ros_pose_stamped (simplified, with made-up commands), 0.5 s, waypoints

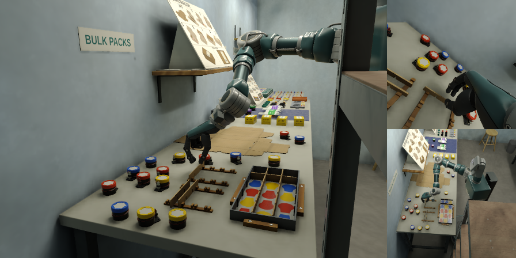R 520 -135 55, 8 -2 -100, 96 -25 9, 12, tips 15 33 124, 24 61 126, 6 60 125, -10 40 66, -21 39 59. Base. Camera 427 739 367, 11 -97 -23, -99 -11 -3
pose: {position: {x: 0.5199, y: -0.1348, z: 0.0549}, orientation: {x: 0.792, y: 0.609, z: 0.025, w: 0.035}}
gripper: {position: 0.0122}
thumb: {thumb_x: 0.0154, thumb_y: 0.0333, thumb_z: 0.1240}
index: {index_x: 0.0241, index_y: 0.0606, index_z: 0.1257}
middle: {middle_x: 0.0062, middle_y: 0.0604, middle_z: 0.1250}
ring: {ring_x: -0.0097, ring_y: 0.0401, ring_z: 0.0658}
little: {little_x: -0.0212, little_y: 0.0387, little_z: 0.0593}
base: {forward: 0.0000, left: 0.0000, turn_left: 0.000}

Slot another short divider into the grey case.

pose: {position: {x: 0.5207, y: -0.1352, z: 0.0267}, orientation: {x: 0.792, y: 0.609, z: 0.029, w: 0.032}}
thumb: {thumb_x: 0.0155, thumb_y: 0.0334, thumb_z: 0.1240}
middle: {middle_x: 0.0059, middle_y: 0.0607, middle_z: 0.1250}
ring: {ring_x: -0.0098, ring_y: 0.0400, ring_z: 0.0658}
little: {little_x: -0.0209, little_y: 0.0387, little_z: 0.0593}
base: {forward: 0.0001, left: 0.0000, turn_left: 0.000}
